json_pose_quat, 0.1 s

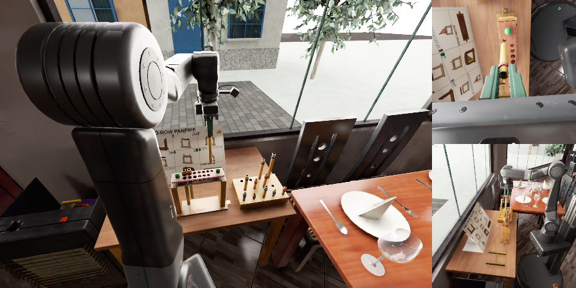R 384 -299 434, 0 0 -100, -94 35 0, 13. Base. Camera -94 -46 766, 70 -41 -59, -51 -86 0
{"arm": {"position": [0.384, -0.299, 0.434], "rotation": [0.002, 0.569, -0.823, 0.000], "gripper": 0.013}, "base": [0.000, 0.000, 0.000]}

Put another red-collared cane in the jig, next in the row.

{"arm": {"position": [0.399, -0.253, 0.440], "rotation": [0.000, 0.569, -0.822, -0.002], "gripper": 0.009}}
